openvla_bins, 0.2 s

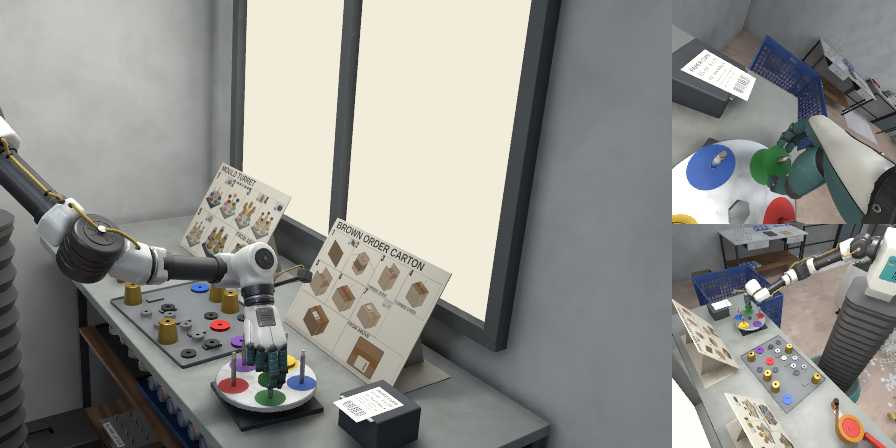R -126 295 1393, -8 95 31, 34 32 -88, 42, tips 15 14 125, 24 72 126, 6 72 125, -10 41 61, -22 40 55. Base. Camera 827, 7 -95 -31

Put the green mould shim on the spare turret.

128 142 133 128 128 128 74 128 128 128 128 128 128 128 128 128 128 128 128 128 128 128 128 128 128
